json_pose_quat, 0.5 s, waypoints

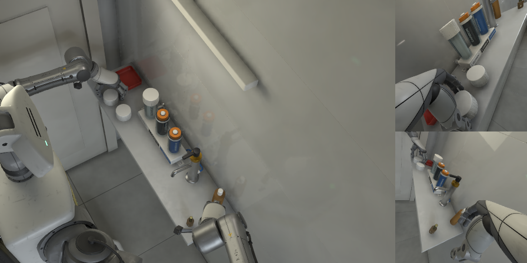R 464 -208 183, 0 0 -100, 76 65 0, 60, tips 12 13 134, 26 88 135, 7 89 135, -11 43 71. L 458 470 31, 0 0 -100, -87 49 0, 66, tips 12 -9 134, 26 -92 136, 7 -90 136, -11 -44 71. Base. Camera 81 -546 1600, 33 39 -86, 85 -53 8
{"right": {"position": [0.464, -0.208, 0.183], "rotation": [0.002, -0.419, -0.908, -0.001], "gripper": 0.060, "thumb": [0.012, 0.013, 0.134], "index": [0.026, 0.088, 0.135], "middle": [0.007, 0.089, 0.135], "ring": [-0.011, 0.043, 0.071]}, "left": {"position": [0.458, 0.470, 0.031], "rotation": [0.002, 0.505, -0.863, 0.001], "gripper": 0.066, "thumb": [0.012, -0.009, 0.134], "index": [0.026, -0.092, 0.136], "middle": [0.007, -0.090, 0.136], "ring": [-0.011, -0.044, 0.071]}, "base": [0.000, 0.000, 0.000]}

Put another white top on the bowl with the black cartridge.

{"right": {"position": [0.464, -0.208, 0.182], "rotation": [0.002, -0.414, -0.910, -0.001], "thumb": [0.012, 0.012, 0.134]}, "left": {"position": [0.458, 0.470, 0.029], "rotation": [0.001, 0.505, -0.863, 0.000], "gripper": 0.049, "thumb": [0.013, -0.017, 0.134], "index": [0.026, -0.084, 0.136], "middle": [0.006, -0.081, 0.136], "ring": [-0.011, -0.043, 0.070]}}
